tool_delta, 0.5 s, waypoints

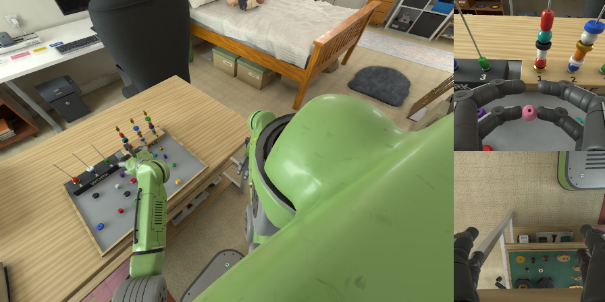R 115 677 428, 0 100 0, -68 0 -73, 126, tips 18 -74 147, 18 74 147, -18 74 147, -18 -74 147. L -381 612 420, -63 50 59, 68 0 73, 13, tips 18 16 129, 18 -12 129, -18 -15 130, -18 16 130. Base. Camera 672, 0 81 59, 100 0 0

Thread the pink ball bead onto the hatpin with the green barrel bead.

R500500500 L597456470500500500499t500500500i500500500m500503498r500496498 B500500500
